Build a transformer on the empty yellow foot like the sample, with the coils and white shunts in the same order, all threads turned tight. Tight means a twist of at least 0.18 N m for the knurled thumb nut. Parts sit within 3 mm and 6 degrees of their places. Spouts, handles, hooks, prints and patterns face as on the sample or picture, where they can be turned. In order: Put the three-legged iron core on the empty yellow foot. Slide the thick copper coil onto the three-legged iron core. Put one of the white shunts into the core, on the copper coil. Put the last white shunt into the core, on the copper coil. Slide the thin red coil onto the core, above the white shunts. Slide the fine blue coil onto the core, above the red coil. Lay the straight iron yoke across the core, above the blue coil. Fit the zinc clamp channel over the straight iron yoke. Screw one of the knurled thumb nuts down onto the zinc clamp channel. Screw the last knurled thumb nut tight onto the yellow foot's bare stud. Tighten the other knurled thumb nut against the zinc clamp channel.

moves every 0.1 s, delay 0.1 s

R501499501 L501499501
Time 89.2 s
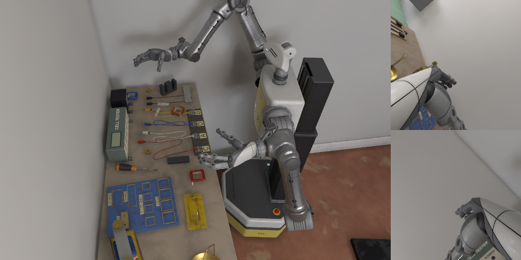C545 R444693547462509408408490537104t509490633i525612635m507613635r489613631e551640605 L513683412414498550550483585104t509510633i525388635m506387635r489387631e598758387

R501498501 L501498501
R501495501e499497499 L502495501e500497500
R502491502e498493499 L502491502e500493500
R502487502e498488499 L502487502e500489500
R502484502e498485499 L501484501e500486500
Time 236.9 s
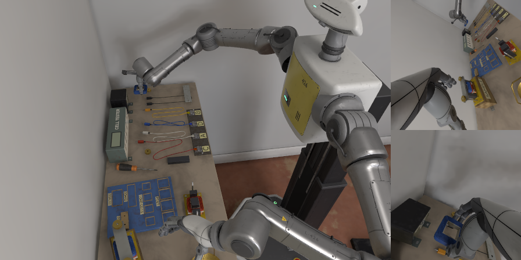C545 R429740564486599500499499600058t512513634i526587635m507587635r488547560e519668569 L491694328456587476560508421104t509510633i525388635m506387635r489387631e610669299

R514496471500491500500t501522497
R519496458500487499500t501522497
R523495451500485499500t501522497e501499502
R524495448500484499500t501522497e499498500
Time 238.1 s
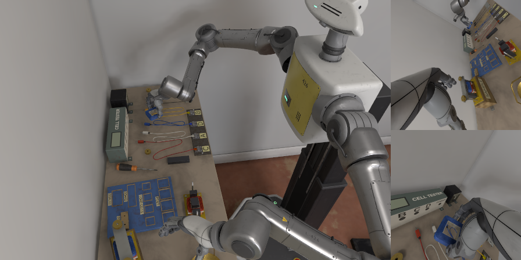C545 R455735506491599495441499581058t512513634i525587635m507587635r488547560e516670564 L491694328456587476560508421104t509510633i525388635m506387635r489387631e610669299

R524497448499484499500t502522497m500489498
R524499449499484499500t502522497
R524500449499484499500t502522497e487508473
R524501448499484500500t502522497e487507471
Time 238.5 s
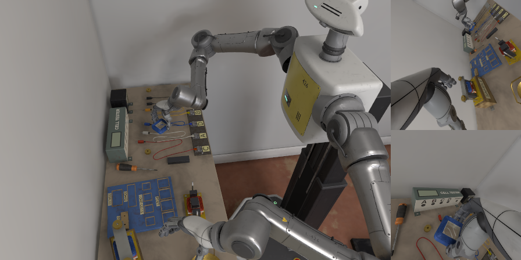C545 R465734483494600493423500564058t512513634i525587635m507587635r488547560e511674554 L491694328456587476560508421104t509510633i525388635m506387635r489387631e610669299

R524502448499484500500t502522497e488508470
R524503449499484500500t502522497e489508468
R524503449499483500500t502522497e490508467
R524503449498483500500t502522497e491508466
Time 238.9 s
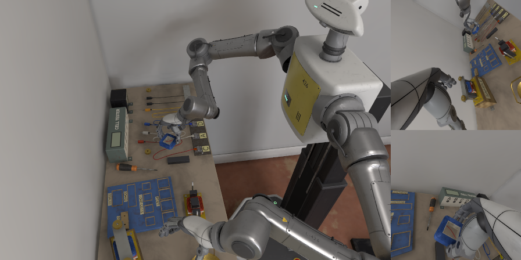C545 R474735461495599491410500544058t512513634i525587635m507587635r488547560e506677541 L491694328456587476560508421104t509510633i525388635m506387635r489387631e610669299

R524504449498484500500t502522497e492508465
R524504449498484500500t502522497e493506464
R524505449498484500500t502522497e495506463
R524505449498484500500t502522497e496505462
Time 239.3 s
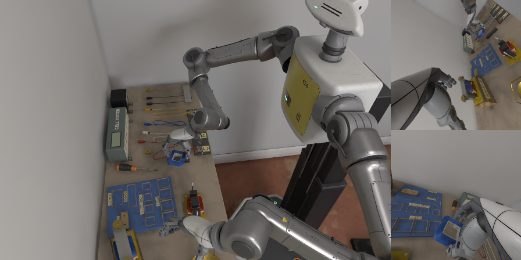C545 R484737438498599489402500522058t512513634i525587635m507587635r488547560e503680525 L491694328456587476560508421104t509510633i525388635m506387635r489387631e610669299

R524504449499484500500t502522497
R523504450499484500500t502522497
R522511452498484500500t502522497e502507464
R520520457498486500500t502522497e505510467
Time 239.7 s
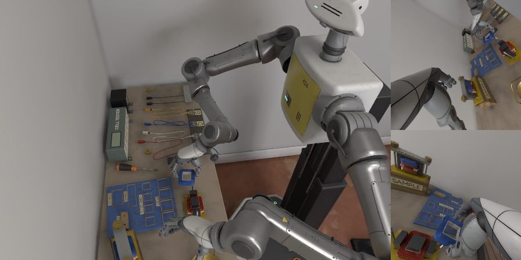C545 R494740416501599488400501499058t512513634i525587635m507587635r488547560e503683509 L491694328456587476560509421104t509510633i525388635m506387635r489387631e610669299

R514526472498491500500t502522497e507513478
R507528488t502522497i500489499e508515490
R502521499499499500500t502522497m499489498
R500510503t502522497
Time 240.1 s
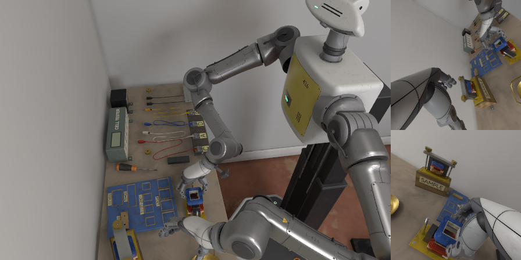C545 R499751405502599487401500487058t512513634i526587636m507587636r488547560e505688502 L491694328456587476560509421104t509510633i525388635m506387635r489387631e610669299

R500504503t502522497
Rt502522497
R501501501t502522497
Rt502522497
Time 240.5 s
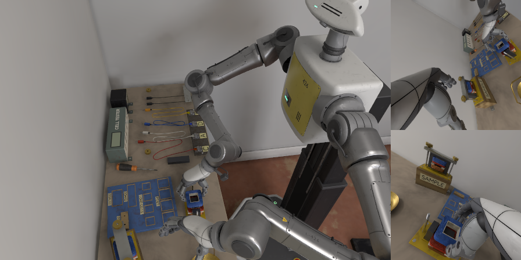C545 R498753406502599486401500487058t512513634i526587636m506587636r488547560e506689503 L491694328456587476560509421104t509510633i525388635m506387635r489387631e610669299

R501500501t502522497
Rt502522497
Rt502522497
Rt502522497
Rt502522497
Rt502522497
Rt502522497
Rt502522497
Rt502522497
R502500501t502522497i498489499
R503501501500501501500t502522497
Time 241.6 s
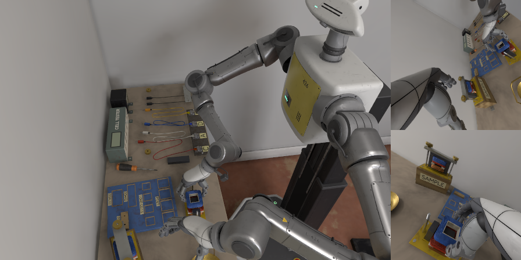C545 R498754406502599486401500487058t512513634i526587636m506587636r488547560e506689503 L491694328456587476560509421104t509510633i525388635m506387635r489387631e610669299

R503501500t502522497
R502501500t502522497m500489498
R501501501t502522497
R501501502t502522497
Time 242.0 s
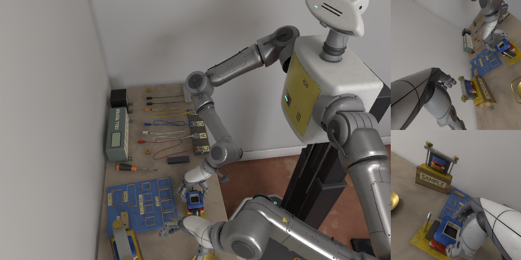C545 R499755405501599486401500488058t512513634i525587636m506587636r488547560e506690502 L491694328456587476560509421104t509510633i525388635m506387635r489387631e610669299

R501502502t502522497
R501503501t502522497
R501504501t502522497
R501505501t502522497
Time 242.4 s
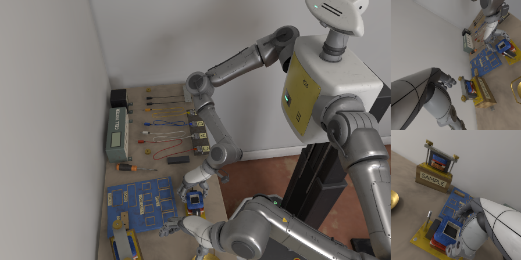C545 R499756405501599486401500488058t512513634i525587636m506587636r488547560e507691502 L491694328456587476560509421104t509510633i525388635m506387635r489387631e610669299

R501505501t502522497
R501504501t502522497
R501505502t501522497
R501505502t501522497i500489499
